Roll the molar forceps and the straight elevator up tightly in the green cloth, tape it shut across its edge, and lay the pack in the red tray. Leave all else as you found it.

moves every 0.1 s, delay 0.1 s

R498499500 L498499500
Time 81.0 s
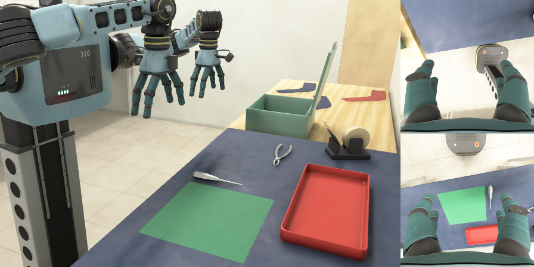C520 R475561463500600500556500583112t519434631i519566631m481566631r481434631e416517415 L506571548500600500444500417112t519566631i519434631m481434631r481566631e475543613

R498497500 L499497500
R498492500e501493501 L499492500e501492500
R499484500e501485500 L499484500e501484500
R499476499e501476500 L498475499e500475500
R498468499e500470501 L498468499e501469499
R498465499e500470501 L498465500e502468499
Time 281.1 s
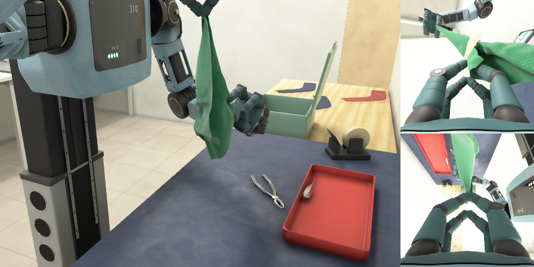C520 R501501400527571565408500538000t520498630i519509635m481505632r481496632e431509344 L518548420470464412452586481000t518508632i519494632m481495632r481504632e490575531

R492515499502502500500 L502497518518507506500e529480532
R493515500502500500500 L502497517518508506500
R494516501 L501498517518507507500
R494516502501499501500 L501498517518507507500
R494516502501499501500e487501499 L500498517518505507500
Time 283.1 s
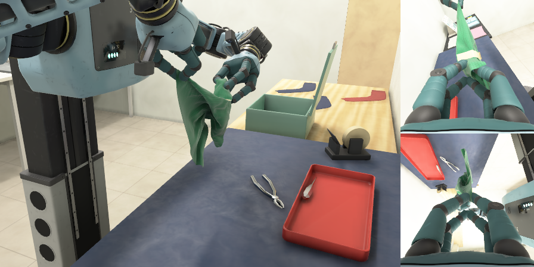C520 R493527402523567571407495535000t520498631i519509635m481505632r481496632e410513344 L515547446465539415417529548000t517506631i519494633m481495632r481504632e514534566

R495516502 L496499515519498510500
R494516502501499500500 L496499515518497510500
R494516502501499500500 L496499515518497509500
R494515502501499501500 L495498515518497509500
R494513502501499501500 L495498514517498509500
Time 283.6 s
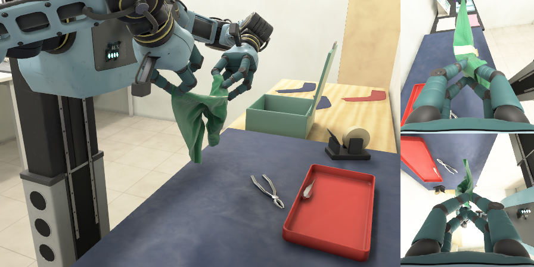C520 R491533402522566572406494534000t520498631i519509635m481505632r481496632e406513344 L514547452461555426413505549000t517506631i519494633m481495632r481504632e516529566

L496499511513498507500
R498504501
hold
hold
R498500501
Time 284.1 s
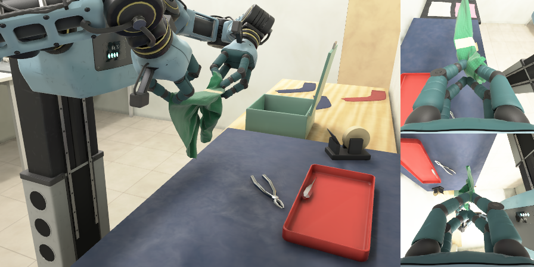C520 R490535402521565573406493533000t520498631i519509635m481505632r481496632e406513345 L513547454459560431412494547000t517506631i519494633m481495632r481504632e517528565

hold
hold
hold
hold
R499500500 L499500500
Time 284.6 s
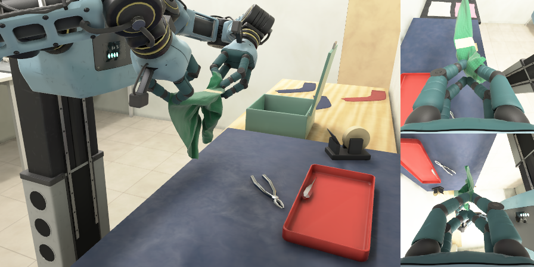C520 R490535402521565573406493533000t520498631i519509635m481505632r481496632e405513345 L513547454459560431412494547000t517506631i519494633m481495632r481504632e517528565

hold
hold
R499499500
hold
R499499500
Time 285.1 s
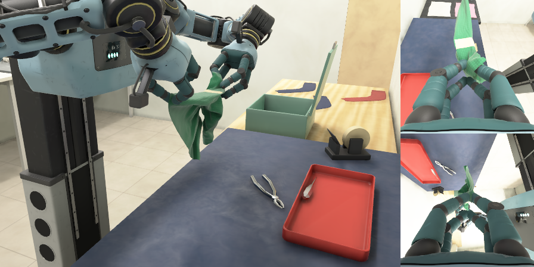C520 R490535402521565573406493533000t520498631i519509635m481505632r481496632e405513345 L513547454459560431412494547000t517506631i519494633m481495632r481504632e518529565

hold
hold
hold
R497512501501500501500 L497510501501500502500
R495525502502500503500 L495522502501500503500
R493537502502500505500 L493532503502500505500
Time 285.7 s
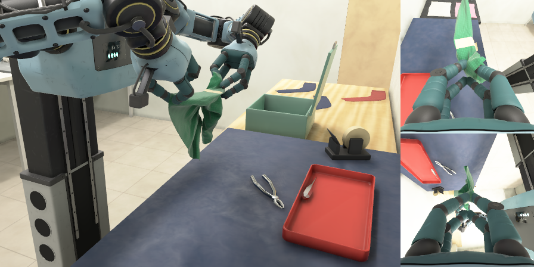C520 R490537402521565573406492533000t520498631i519509635m481505632r481496632e405513345 L513549454459560432412493547000t517506631i519494633m481495632r481504632e517529565

R492542502502500506500 L492537504502500506500
R492544502502500507500 L491539504503500506500e496507501
R492545502503500507500 L491541504503500506500
R492546502503500507500 L491541504503500506500
R492546502503500507500 L491541504503500506500
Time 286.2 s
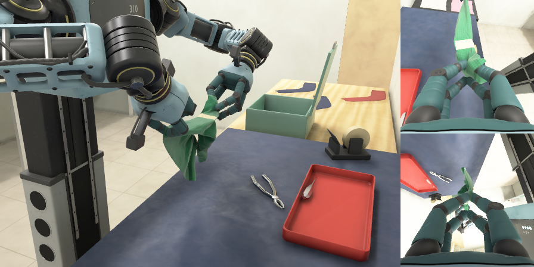C520 R487554403515563576407483533000t520498631i519509635m481505632r481496632e404516345 L510564455454559434413485547000t517506631i519494633m481495632r481504632e515533566

R493545502502501507500 L491540504503500506500
R495545501502500507500 L493540503503500506500
R500544499502500507500 L496540502503500506500
R506542497503500508500e521521500 L501539500504500507500
R512539495503500509500 L506537498504500508500
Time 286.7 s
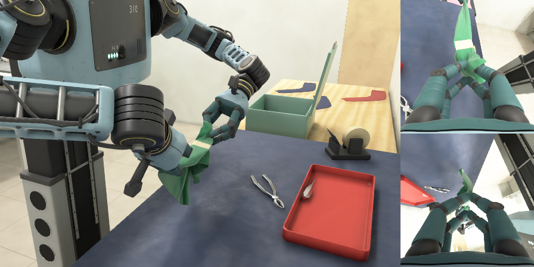C520 R486572403509561579409472532000t520498631i519509635m481505632r481496632e409523345 L507580456448557436415475546000t517506630i519494633m481495632r481504632e514539563

R516536492503500509500 L511535496504500509500
R519534491503500509500 L514533494504500509500
R520533491503501509500 L516532493504500509500
R521533491503501508500 L517530493505500509500
R521532492503500508500 L518529493504500508500
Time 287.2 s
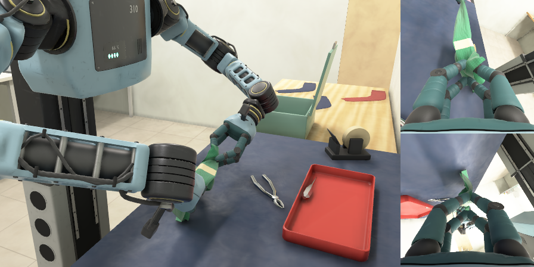C520 R493587400501557582414459530000t520498630i519509635m481505632r481496632e421533347 L512594454441553439419462545000t517506630i519494633m481495632r481504632e515548555

R521530492502500507500 L519527492504499507500
R521527492501500505500 L519525492503499505500
R521523491 L519523492502500503500
R521521491 L519520492501500501500
R522519490 L520518492
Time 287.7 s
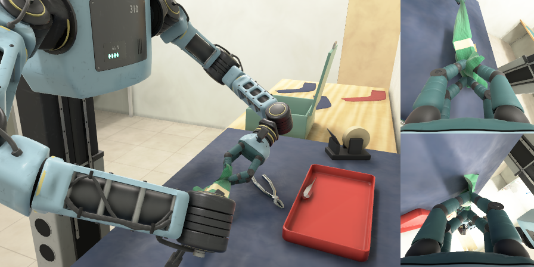C520 R501598396496554584417451528000t520498631i519509635m481505632r481496632e433542352 L520605450436550441423453543000t517506630i519494633m481495632r481504632e517554544

R522519491e530509513 L520516492
R523519491e531508515 L521516491
R522519491e532508517 L521516491
R522518490e533508519 L520515492
R520516491e532507520 L518514493
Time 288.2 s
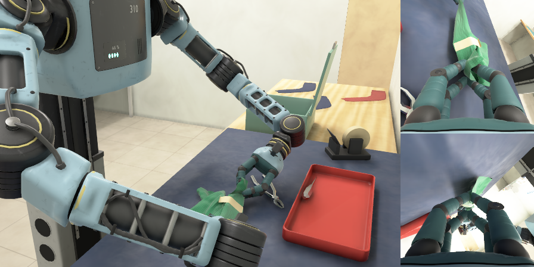C520 R511606392496555584417452528000t520498631i519509635m481505632r481496632e445545358 L528612447436550441423453543000t517506630i519494633m481495632r481504632e519556533

R514511494e524504515 L512510495
hold
Lm500542460
hold
Lr500453456
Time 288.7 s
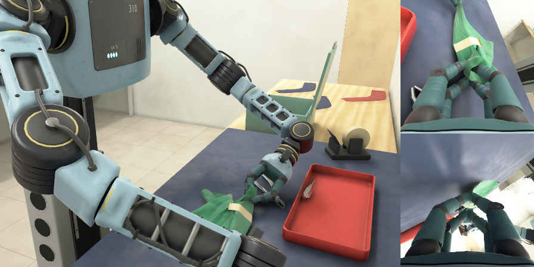C520 R515610390497555584417452528000t520498630i519509635m481505632r481496632e450546361 L532614445436550441423453543000t517506630i519494633m481499630r481507633e520556529

Lr500452455
Lm500538462
Lm500537464r500451454
R499499502
hold
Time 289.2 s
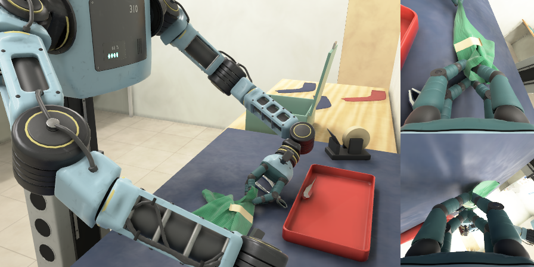C520 R515610390497555583417452529000t520498630i519509635m481505632r481496632e450546361 L532615444437550441423453543000t517506630i519494633m481502628r481509634e520557529

hold
R500499501
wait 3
Rt499528480i500452458m500459464r500541462 L499497503
R499498501t499514490i500469478m500476482r500525481 L499493503
Rt499495499i500495493m500500496r500499496 L499493502
R499497501t499487501i500506497m500510499r500489499 Lt501470480i500545460m500535468r500453458
Rt499486502i500507497 L499497501t501475484i500540469m500529476r500458467
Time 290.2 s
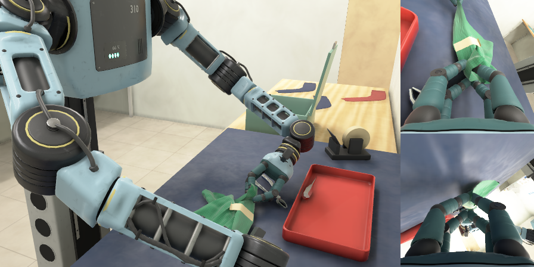C520 R516610390497555583417452529000t519493630i519509631m481508630r481493630e450546361 L533613445437550441423453543000t517506630i519494633m481502628r481509634e520556530

R499497500t499489502 Lt501480489i500533478m500523484r500465476
R499493495t500497501i500503500 Lt501483492i500528483m500518489r500469482
R499487490t500495500i500506500m500507500r500493500
R497481487499500498500t500489499i500513500m500513500r500486500 Lm500519488
R495475489498500495500i500512500 Lr500469481
